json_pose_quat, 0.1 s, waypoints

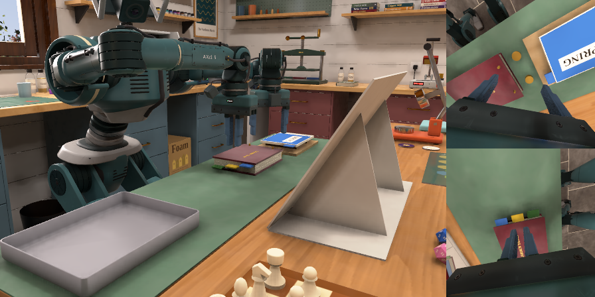R 434 -47 81, 0 -1 -100, -100 0 0, 14. L 448 144 81, 0 0 -100, 66 75 0, 90. Base. Camera 890 -880 291, -49 84 -23, 86 51 1
{"right": {"position": [0.434, -0.047, 0.081], "rotation": [0.002, 0.706, -0.708, 0.001], "gripper": 0.014}, "left": {"position": [0.448, 0.144, 0.081], "rotation": [0.001, 0.354, 0.935, 0.001], "gripper": 0.090}, "base": [0.000, 0.000, 0.000]}

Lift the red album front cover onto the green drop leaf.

{"right": {"position": [0.433, -0.047, 0.082]}, "left": {"position": [0.444, 0.141, 0.081], "rotation": [-0.003, 0.632, 0.775, 0.001]}}
